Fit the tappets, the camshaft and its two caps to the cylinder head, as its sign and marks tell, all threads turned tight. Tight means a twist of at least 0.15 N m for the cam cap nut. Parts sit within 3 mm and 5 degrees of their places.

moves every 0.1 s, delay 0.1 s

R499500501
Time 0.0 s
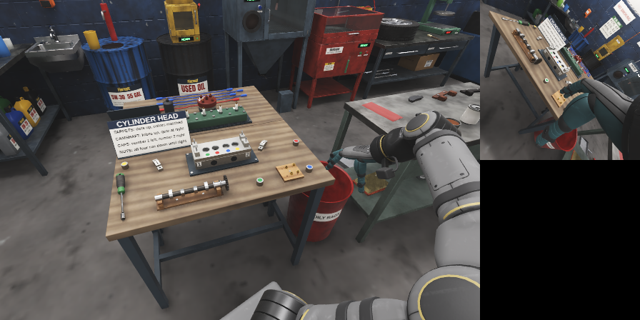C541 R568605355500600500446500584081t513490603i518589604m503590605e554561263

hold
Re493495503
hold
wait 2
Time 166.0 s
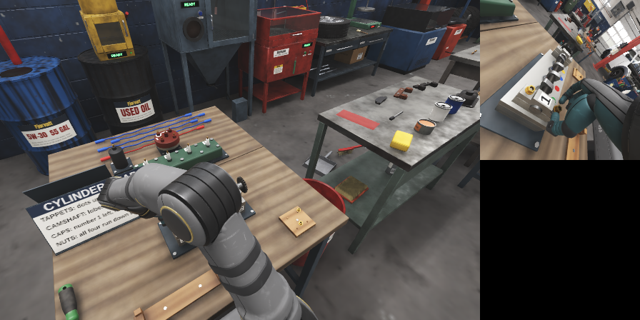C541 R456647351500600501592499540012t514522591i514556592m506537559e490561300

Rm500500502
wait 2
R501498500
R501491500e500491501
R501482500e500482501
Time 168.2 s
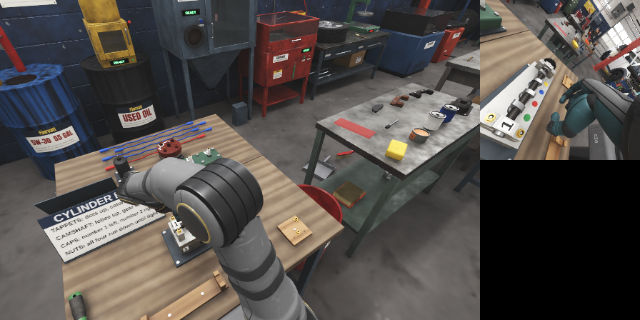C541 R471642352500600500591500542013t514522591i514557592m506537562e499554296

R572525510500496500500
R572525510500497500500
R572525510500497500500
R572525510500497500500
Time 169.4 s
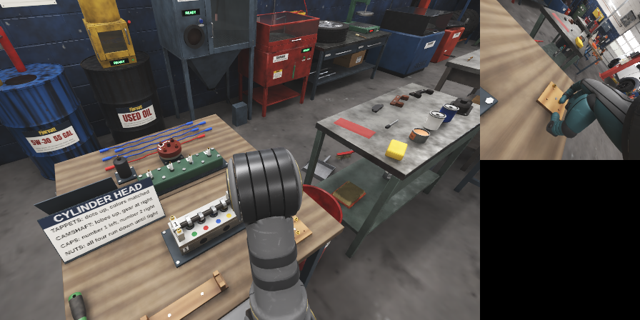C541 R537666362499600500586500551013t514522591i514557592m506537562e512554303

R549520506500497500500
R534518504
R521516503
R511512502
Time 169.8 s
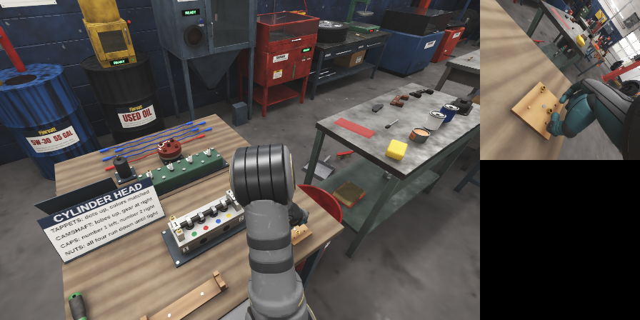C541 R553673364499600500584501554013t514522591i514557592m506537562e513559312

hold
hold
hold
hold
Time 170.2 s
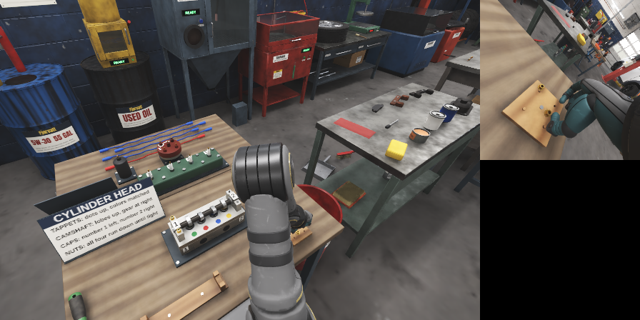C541 R556676365499600500584501555013t514522591i514557592m506537562e513561315

hold
R500510500
R500520499e510511514
R501524500e514513517
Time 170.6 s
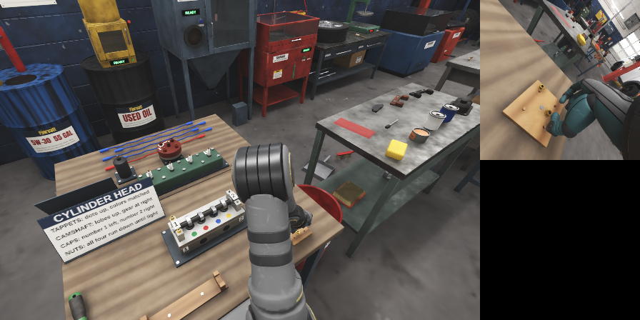C541 R556676365499600500584501555013t514522591i514557592m506537562e514561316

R500522500e515511515
R500514500e511507509
Re507504505
hold
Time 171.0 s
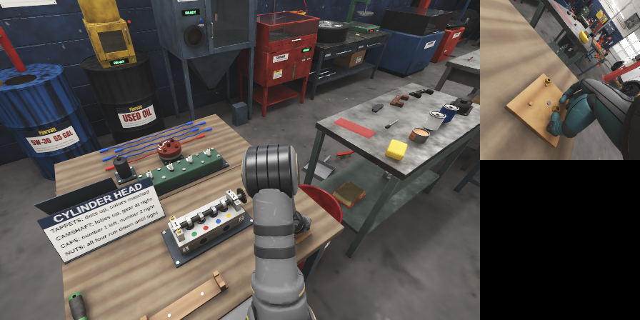C541 R556683364499600500584501555013t514522591i514557592m506537562e517565320

hold
hold
hold
Rt500505500i500495500
hold
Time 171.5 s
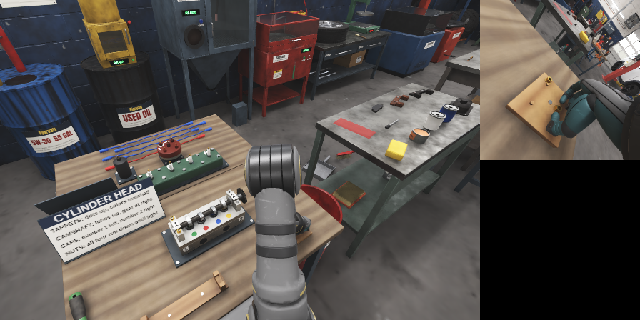C541 R556684364499600500584500555013t514522590i514557591m506537562e518565321

hold
Ri500495500
hold
Rt500501500i500496500
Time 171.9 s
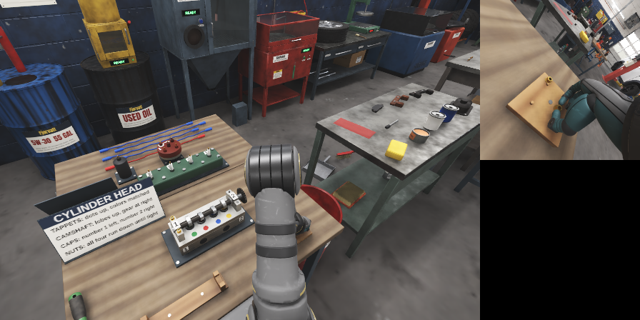C541 R556684364499600500584501555005t515527590i515551591m506537562e518565321

Rt500502500i500496501
Ri500496501
Rt500499500i500499500
Rt501502498i501498498m500500499
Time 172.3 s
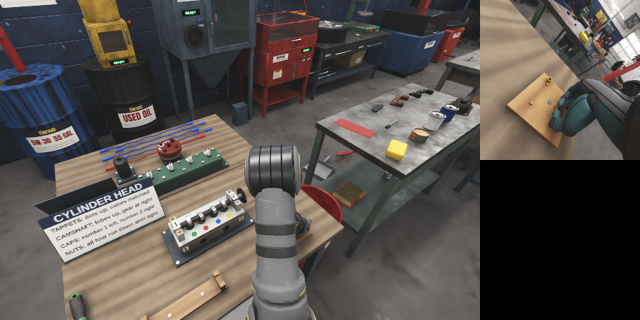C541 R556684364499600500584500555003t514527591i515548592m506537562e518565321

Rt501503498i501498498m500500497
Rt501505498i501496498
Rm500500497
Rm500500497
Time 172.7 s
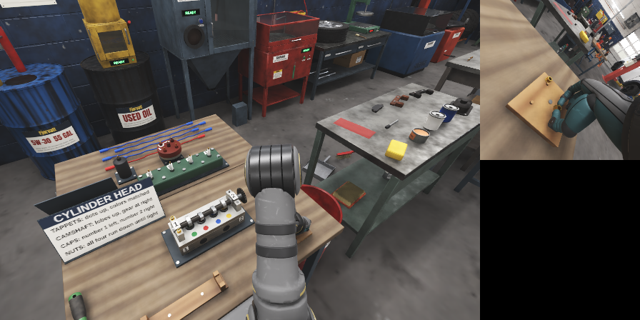C541 R556684364499600500584501555003t515527590i516548591m506537559e518565321

hold
Rm500500497
hold
R500496501
R500489501e500492491
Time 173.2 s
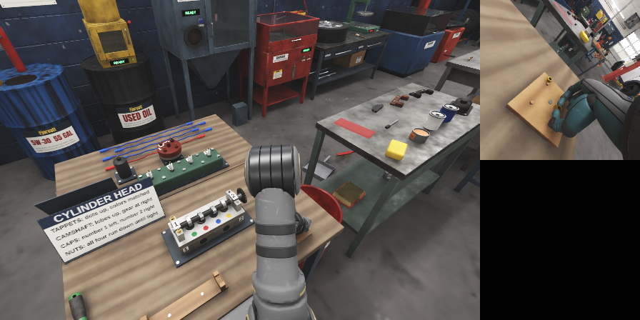C541 R556684364499600500584501555003t515527590i516548591m506537555e518565321

R495478503e495486484
R487468506500499499500e491481476
R474462511500496500500
R462460517499494500500m500501499
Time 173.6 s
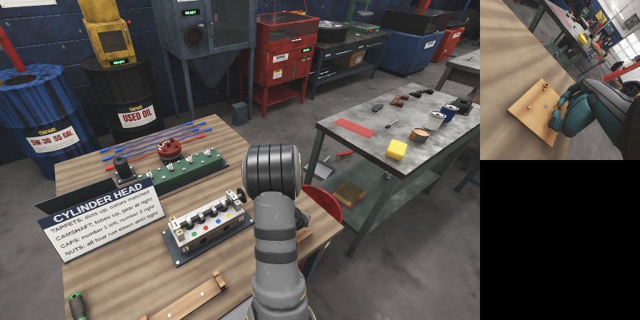C541 R554677365500600500584500555003t515527590i516548592m506537555e517562317

R452459521499492500500
R447459524499492500500
R445459524499492500500
R443459524500492501500
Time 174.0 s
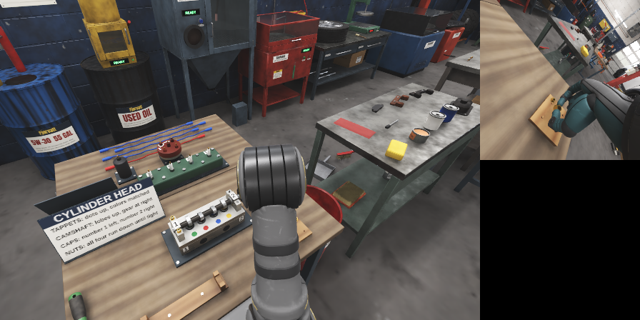C541 R540664372500600500579500561004t515527590i516548592m506538554e515556308

R442460525500491501500
R441463526500491501500
R439470527499491500500
R437479528499491500500
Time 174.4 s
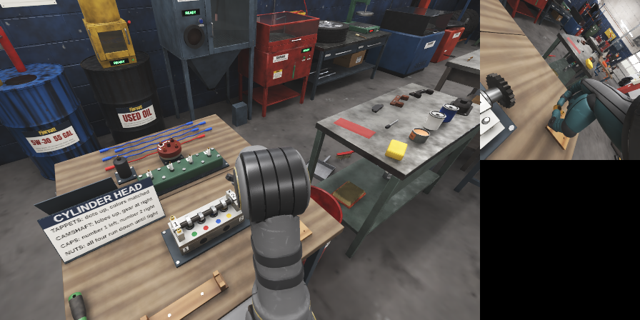C541 R523652380500600500573500568004t515527590i516548592m506538554e514553302

R437488528500490500500
R439496527500490500500
R448504523500491500500
R460512518
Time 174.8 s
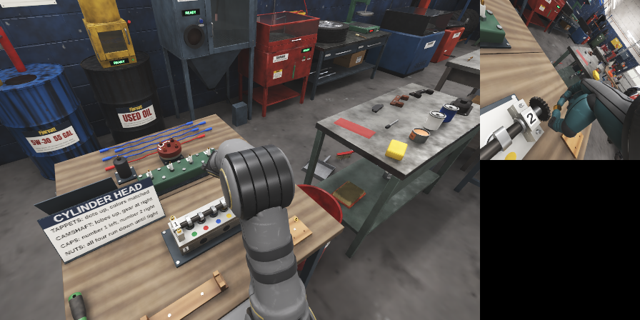C541 R498650389500600499567500575004t515527590i516548592m506538554e504557306

R474518511
R486520506
R494517503
hold
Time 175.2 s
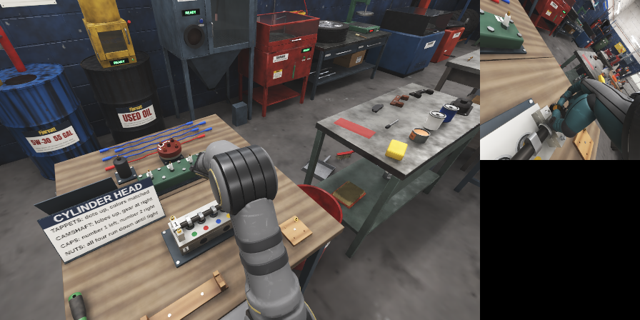C541 R490655392501600499564500577004t515527590i516548592m506538554e499561312

hold
hold
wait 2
R500502500
R500503501
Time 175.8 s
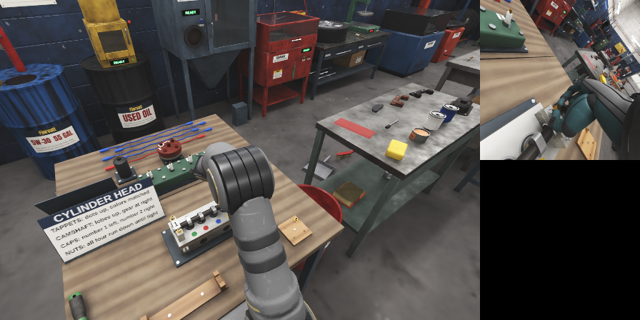C541 R490657393500600499564500577004t515527590i516548592m506538554e498562313

R500505501
R500506501
R500506501
R500506500
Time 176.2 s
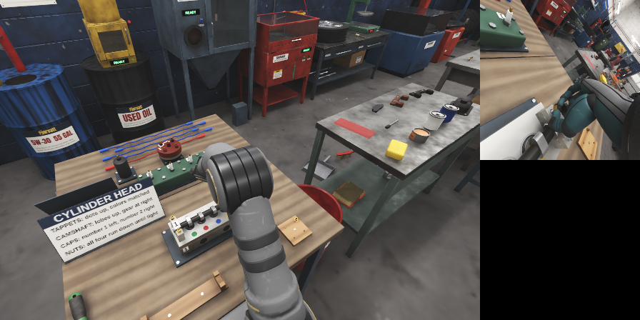C541 R490658393500600499564500577004t515527590i516548592m506538554e498563313

hold
hold
hold
hold
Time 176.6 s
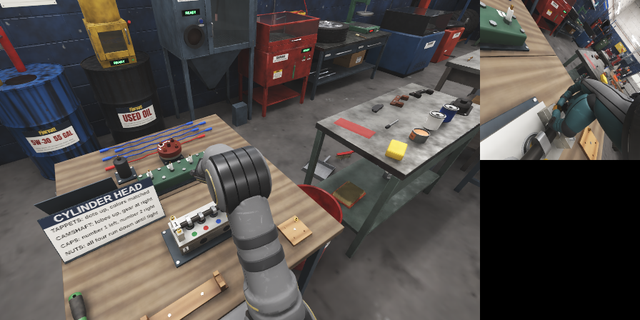C541 R495658392500600499563500578004t515527590i516548592m506538554e503562313

hold
R500500500500506501500
R500501500500513500500
R500501500500518500500
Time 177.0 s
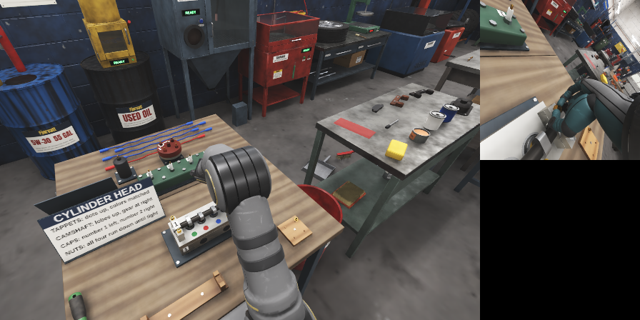C541 R490660393500600499564500577004t515527591i516548592m506538554e497564314

R501502500500521500500
R501501500500521500500
R501501500500521500500e496510510
R501501500500515500500
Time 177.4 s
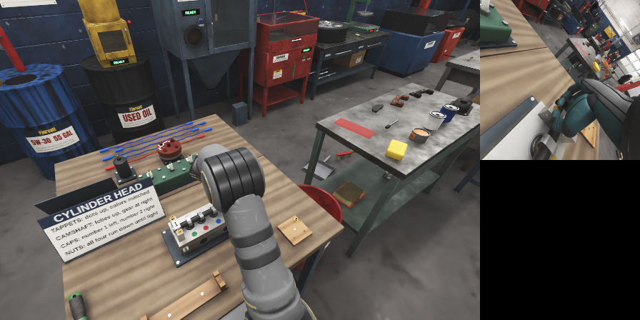C541 R490660393500600500578500562004t515527591i516548592m506538554e495566316

R501501500500509500500
hold
hold
hold
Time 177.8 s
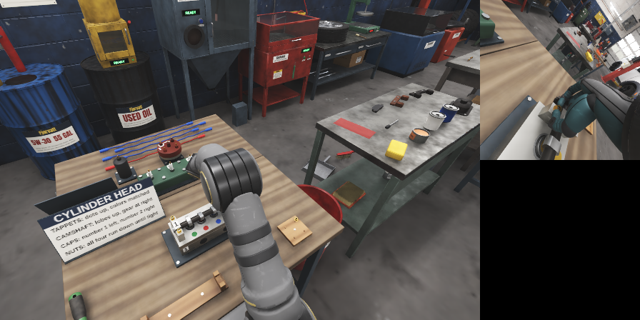C541 R490660392500600500586500551004t515527591i516548591m506538554e495568318

hold
Rt500502499i500498499
Rt499500500i500499500
Rt500499500i500501500
Rt500498500i500502500
Rt500497500i500503500
Rt500497500i500504500
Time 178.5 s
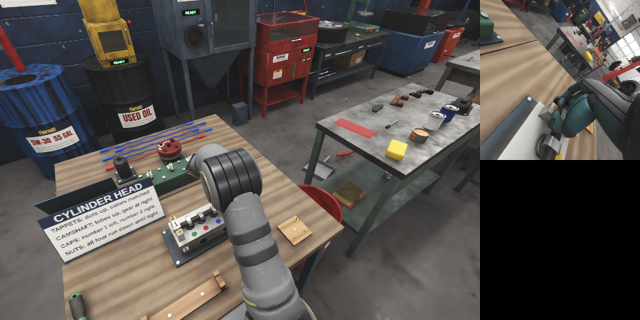C541 R490661392500600500586500551006t515525591i516549591m506538554e495568318

Rt499496500i499506500m500499503
Rt500499500m500500505
Ri499504500m500499506
Rm500500505
